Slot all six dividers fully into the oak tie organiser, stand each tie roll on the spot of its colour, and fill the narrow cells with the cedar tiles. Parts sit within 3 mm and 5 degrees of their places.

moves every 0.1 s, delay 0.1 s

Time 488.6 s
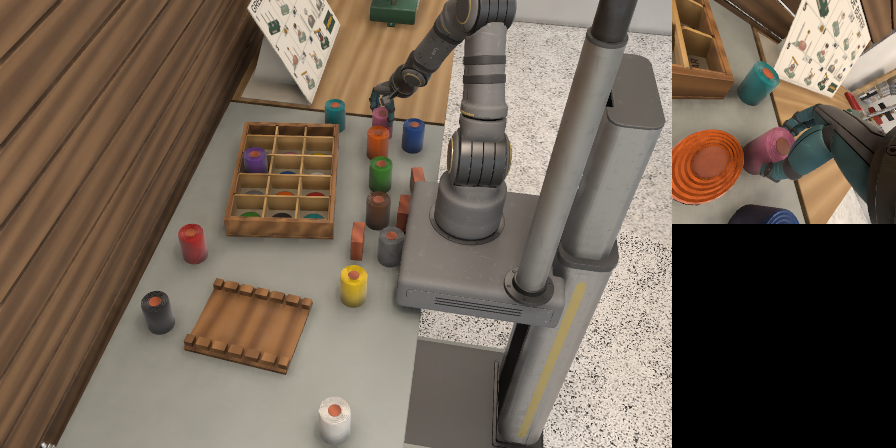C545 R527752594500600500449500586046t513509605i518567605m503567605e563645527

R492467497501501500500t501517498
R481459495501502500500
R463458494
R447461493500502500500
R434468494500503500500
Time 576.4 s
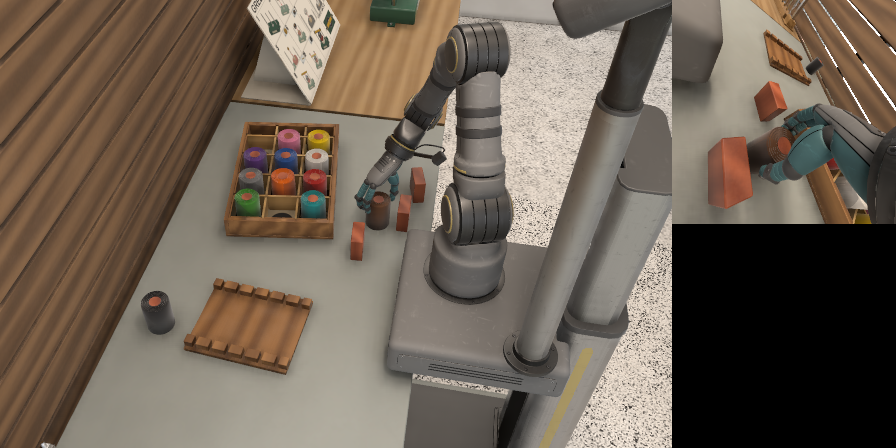C545 R521752517500600500415500447050t513507605i518570605m503570606e553643488

Rt500504500i500495500m500499500
Rt499500500i499500500
Rt500506500i500497500m500497499
Rt501513499i500493499m500495499
R499499500t501518498i500489499m500493499
R499490500m500494499
R497478502500501500500t501518497i499489498m500492498
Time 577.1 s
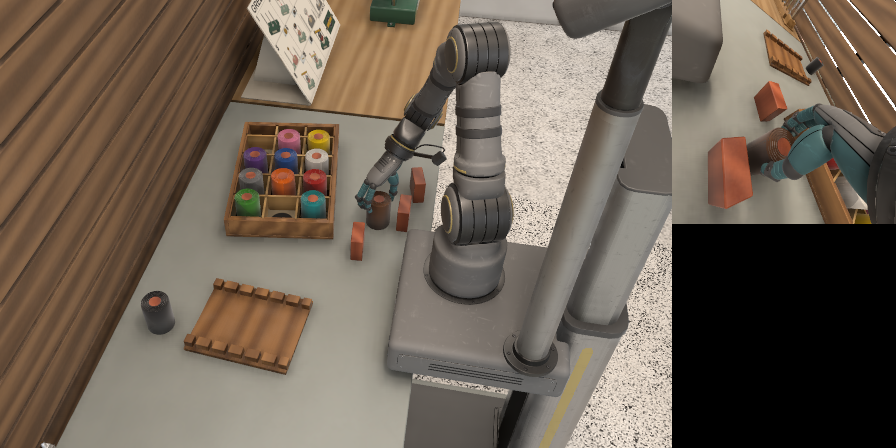C545 R521751517500600500415500447045t513510605i518567606m503568606e553643487

R491464507500504500500
R482455514500509500500
R467454525500515500500
R454458534500521500500
R443466542500526500500
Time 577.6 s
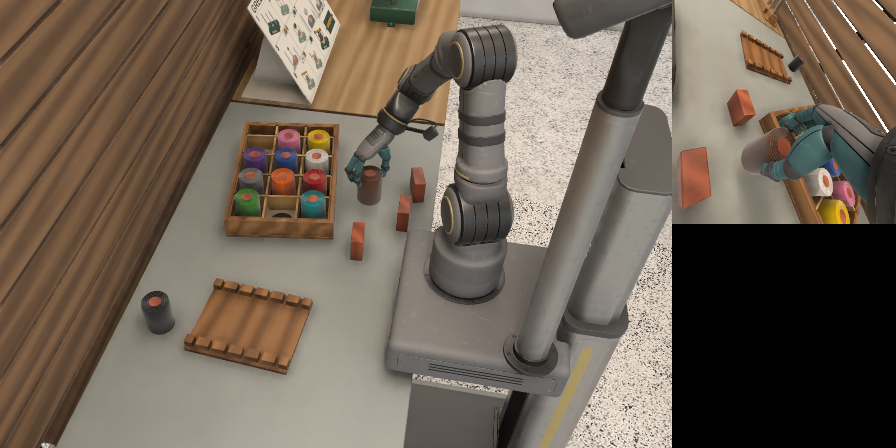C545 R512734525501600500408501461045t513509604i518567605m503567605e553639479

R438474545500529500500
R436482547500530501500
R435488548500531501500
R434493549501531501500
R434496549501531501500
